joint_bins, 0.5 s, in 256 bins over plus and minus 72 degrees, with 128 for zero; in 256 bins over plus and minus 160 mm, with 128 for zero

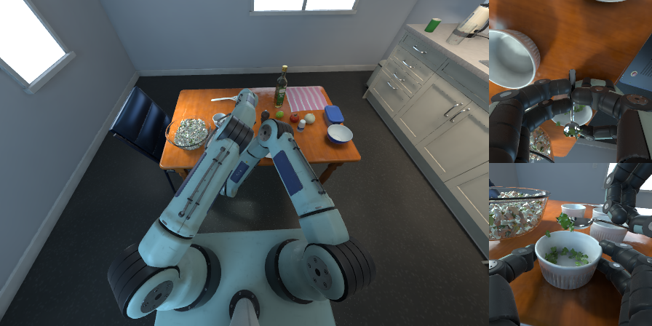R joints -13 85 13 106 48 -108 93, 677 91 782, 97 14 -21, 14 -99 0, 85, tips 0 -57 176, 15 52 178, -15 49 178. L joints -40 84 -52 51 -1 84 7, 708 15 824, -4 22 -97, -94 -35 -4, 0, tips 0 13 159, 15 -8 160, -15 -9 160. Torso joints 500. Camera 42 -3 1575, 56 -3 -82, -5 -100 0

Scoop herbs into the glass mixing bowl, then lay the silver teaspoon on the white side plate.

128 128 128 128 128 128 128 117 128 128 128 128 128 128 128 128 128 128 125 128 129 126 130 126 0 128 128 128 128 128 128 128 128 128 128
